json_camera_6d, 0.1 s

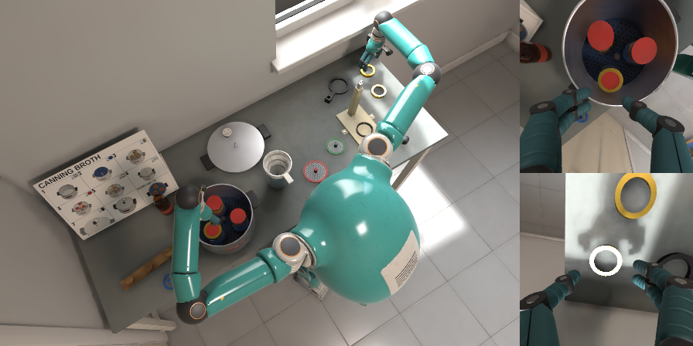R 490 -493 1660, 6 40 92, -73 64 -23, 75, tips 0 -47 145, 12 46 147, -12 46 147. L -187 160 1255, 5 39 92, 96 23 -15, 43, tips 0 31 145, 12 -30 146, -12 -30 146. Base. Camera 1424, -5 -40 -92
{"right": {"position": [0.490, -0.493, 1.660], "rotation": [0.679, 0.656, -0.329, -0.731, 0.643, -0.228], "gripper": 0.075, "thumb": [0.000, -0.047, 0.145], "index": [0.012, 0.046, 0.147], "middle": [-0.012, 0.046, 0.147]}, "left": {"position": [-0.187, 0.160, 1.255], "rotation": [0.271, -0.890, 0.368, 0.961, 0.230, -0.151], "gripper": 0.043, "thumb": [0.000, 0.031, 0.145], "index": [0.012, -0.030, 0.146], "middle": [-0.012, -0.030, 0.146]}, "base": [0.000, 0.000, 0.000]}

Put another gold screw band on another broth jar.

{"right": {"position": [0.490, -0.492, 1.664], "rotation": [0.679, 0.657, -0.328, -0.732, 0.643, -0.227], "gripper": 0.075, "thumb": [0.000, -0.047, 0.145], "index": [0.012, 0.046, 0.147], "middle": [-0.012, 0.046, 0.147]}, "left": {"position": [-0.187, 0.160, 1.255], "rotation": [0.271, -0.890, 0.368, 0.961, 0.230, -0.151], "gripper": 0.044, "thumb": [0.000, 0.031, 0.145], "index": [0.012, -0.030, 0.146], "middle": [-0.012, -0.030, 0.146]}, "base": [0.000, 0.000, 0.000]}
